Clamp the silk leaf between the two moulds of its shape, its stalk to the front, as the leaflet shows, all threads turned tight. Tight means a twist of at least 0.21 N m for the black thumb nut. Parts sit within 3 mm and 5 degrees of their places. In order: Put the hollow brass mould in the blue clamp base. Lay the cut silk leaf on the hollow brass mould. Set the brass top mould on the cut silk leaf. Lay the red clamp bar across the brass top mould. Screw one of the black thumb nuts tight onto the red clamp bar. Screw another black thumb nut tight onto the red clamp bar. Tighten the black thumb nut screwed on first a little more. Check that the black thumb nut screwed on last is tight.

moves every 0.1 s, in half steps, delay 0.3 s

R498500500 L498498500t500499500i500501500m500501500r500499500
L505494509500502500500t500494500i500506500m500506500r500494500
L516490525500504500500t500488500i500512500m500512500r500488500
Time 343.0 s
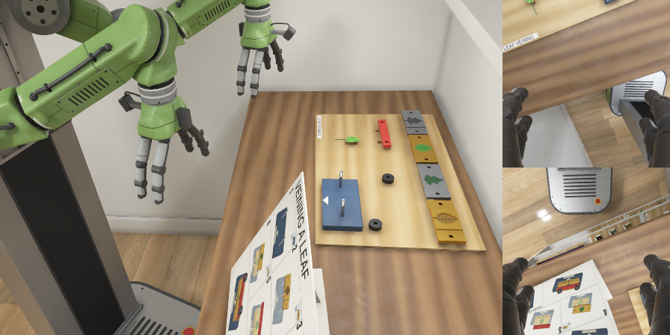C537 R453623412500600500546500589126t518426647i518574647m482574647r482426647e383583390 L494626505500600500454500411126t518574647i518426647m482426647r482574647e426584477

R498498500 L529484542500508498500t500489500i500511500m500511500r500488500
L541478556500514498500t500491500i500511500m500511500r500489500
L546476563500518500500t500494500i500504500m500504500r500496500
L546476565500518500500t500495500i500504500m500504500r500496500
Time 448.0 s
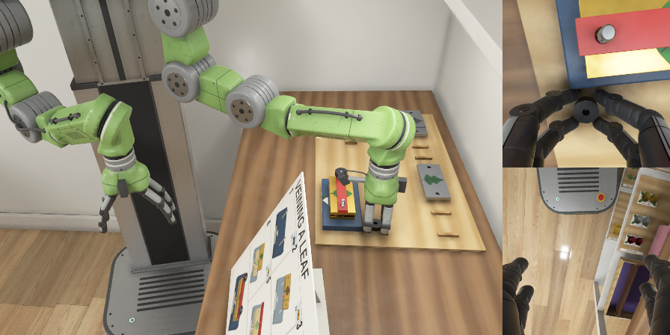C537 R423667428500600500599500512126t518426647i518574647m482574647r482426647e365627473 L555684432500600500524500597014t518515647i518485647m482485647r482515647e489624471

Lt500499500i500506500m500501500r500494500
Li500506499r500494499
Lt500498499i500505499m500503499r500496499
Lt500492497i500509496m500511496r500492496
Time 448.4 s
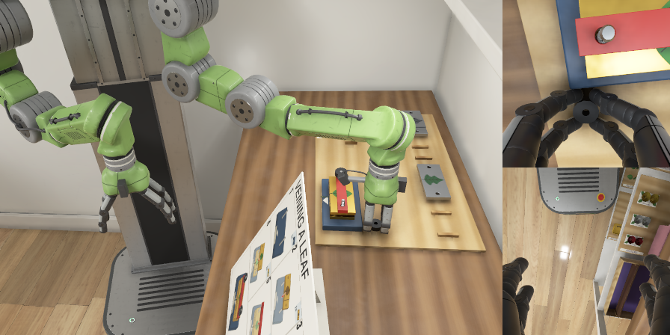C537 R423667428500600500599500512126t518426647i518574647m482574647r482426647e365627473 L555684432500600500524500597005t518510647i518489647m482489647r482511647e489624471

Lt500487494i500516492m500518492r500485492
Lt500485493i500522489m500522489r500480489
Li500519490m500519491
Li500519490
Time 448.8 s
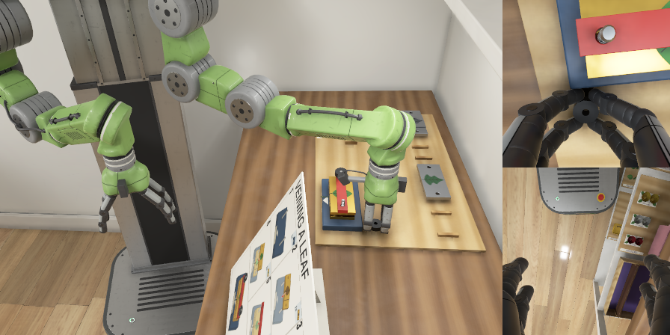C537 R423667428500600500599500512126t518426647i518574647m482574647r482426647e365627473 L555684432500600500524500597001t519509647i518491647m482491647r482508647e489623471

Lm500517491r500482491
hold
L499494501
L499472501
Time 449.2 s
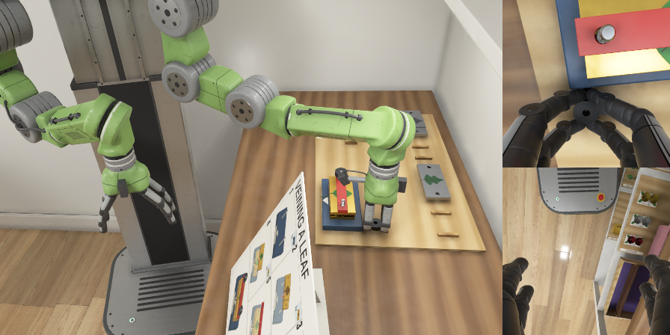C537 R423667428500600500599500512126t518426647i518574647m482574647r482426647e365627473 L555684432500600500524500597000t519507646i518492646m482493646r482507646e489624471

L497448500500498500500
L494428503500488500500
L492420506500472500500
L487438504500442500500e496470501
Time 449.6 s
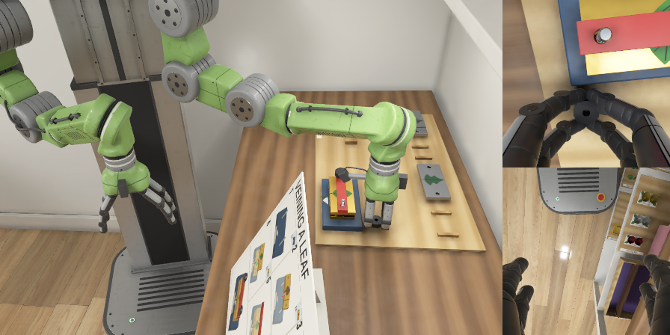C537 R423667428500600500599500512126t518426647i518574647m482574647r482426647e365627473 L555680432500600500524500597000t519507646i518492646m482493646r482507646e489623471

L483466506499414501500e492490503
L482484507500402503500e490504504
L480490509501400501500e490508504
L479494507500398500500e486510506
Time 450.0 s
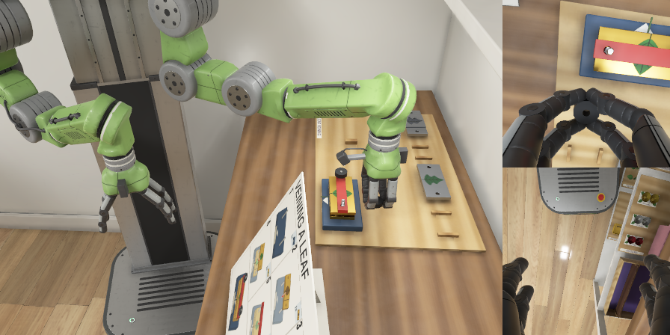C537 R423667428500600500599500512126t518426647i518574647m482574647r482426647e365626473 L553667432501600500492500600000t519507646i518492646m482493646r482507646e488616472

L479494507500398500500e487508507
Re500498500 L480496509499400501500e489510506
Re500496500 L482498507500400500500e489512506
L482500507500398500500
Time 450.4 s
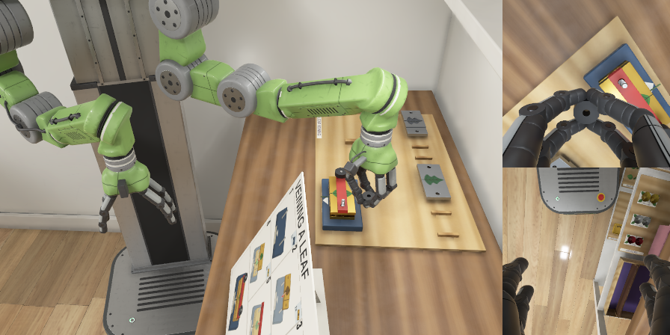C537 R423667428500600500599500512126t518426647i518574647m482574647r482426647e365627473 L549665434500600500426500567000t519507646i518492646m482493646r482507646e485617473

L480500506500398500500i501519490m501516492r501482491
L479500507500400500500
L479500507500400500500
L480502509499400501500
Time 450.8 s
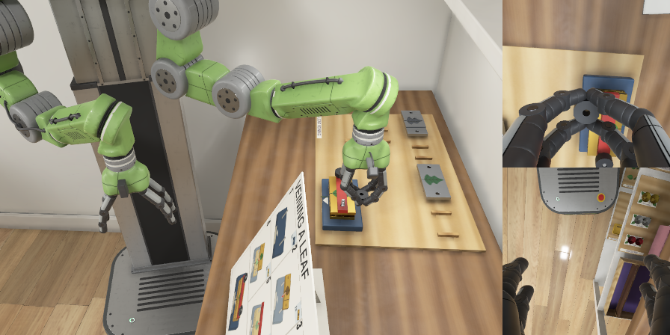C537 R423667428500600500599500512126t518426647i518574647m482574647r482426647e365626473 L545665435500600500400500497000t519507646i518492646m482493646r482507646e482619475

L480502509500400500500
L477502509500404500500
L477502509500412500500
L480500509500432500500
